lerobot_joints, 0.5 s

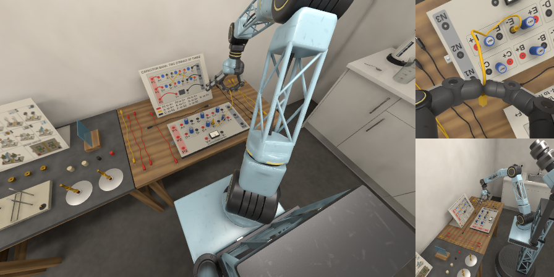R joints 42 30 22 98 -6 68 -83, 614 -252 200, -18 17 -97, 44 89 7, 0, tips 0 -14 157, 30 126 156, 0 7 160, -30 124 157. Torso joints 510. Base. Camera 4 173 789, 51 -24 -83, -43 -90 0
{"j1.pos": 42.4, "j2.pos": 30.3, "j3.pos": 21.8, "j4.pos": 97.6, "j5.pos": -6.4, "j6.pos": 67.7, "j7.pos": -83.0, "grip.pos": 0, "thumb_x.pos": 0.0, "thumb_y.pos": -14.5, "thumb_z.pos": 157.1, "index_x.pos": 30.3, "index_y.pos": 126.3, "index_z.pos": 155.6, "middle_x.pos": 0.0, "middle_y.pos": 7.3, "middle_z.pos": 160.2, "ring_x.pos": -30.3, "ring_y.pos": 124.5, "ring_z.pos": 157.2, "t1.pos": 509.5, "forward.pos": 0.0, "left.pos": 0.0, "turn_left.pos": 0.0}

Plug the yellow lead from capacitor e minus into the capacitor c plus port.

{"j1.pos": 35.7, "j2.pos": 45.7, "j3.pos": 17.7, "j4.pos": 80.5, "j5.pos": 10.7, "j6.pos": 93.6, "j7.pos": -62.3, "grip.pos": 0, "thumb_x.pos": 0.0, "thumb_y.pos": -12.6, "thumb_z.pos": 156.1, "index_x.pos": 30.3, "index_y.pos": 126.3, "index_z.pos": 155.6, "middle_x.pos": 0.0, "middle_y.pos": 2.9, "middle_z.pos": 157.3, "ring_x.pos": -30.3, "ring_y.pos": 127.6, "ring_z.pos": 154.0, "t1.pos": 509.5, "forward.pos": 0.0, "left.pos": 0.0, "turn_left.pos": 0.0}
